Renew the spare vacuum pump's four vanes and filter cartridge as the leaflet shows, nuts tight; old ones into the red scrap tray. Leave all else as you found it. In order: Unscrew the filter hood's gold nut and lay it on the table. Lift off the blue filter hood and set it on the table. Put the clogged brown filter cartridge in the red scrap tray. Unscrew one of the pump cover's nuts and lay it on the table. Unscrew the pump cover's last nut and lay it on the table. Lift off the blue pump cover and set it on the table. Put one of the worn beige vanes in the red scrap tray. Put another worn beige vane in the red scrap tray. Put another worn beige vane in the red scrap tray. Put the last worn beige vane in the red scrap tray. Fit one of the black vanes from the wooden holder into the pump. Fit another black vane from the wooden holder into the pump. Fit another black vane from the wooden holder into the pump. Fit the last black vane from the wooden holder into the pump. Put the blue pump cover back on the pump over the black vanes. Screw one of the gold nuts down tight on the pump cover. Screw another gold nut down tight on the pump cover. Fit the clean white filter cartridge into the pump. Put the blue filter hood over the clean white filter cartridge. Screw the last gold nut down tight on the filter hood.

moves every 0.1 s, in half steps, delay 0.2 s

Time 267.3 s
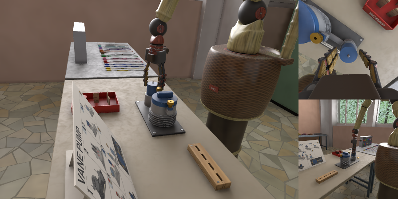C525 R512597501500600500421500561078e558434514

R503428503500486500500
R497432525500466500465
R490454565500442500500
R483492594502424501500
R479532603502418501500
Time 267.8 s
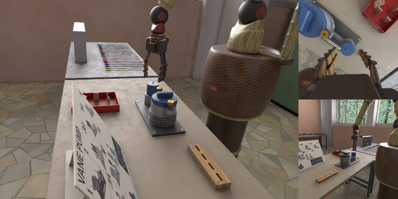C525 R512583503500600500414500551078e566425517

R483570588502418501500
R489596560502418501500
R496598537504428501500
R500576522504446501500
R502544511501466503500
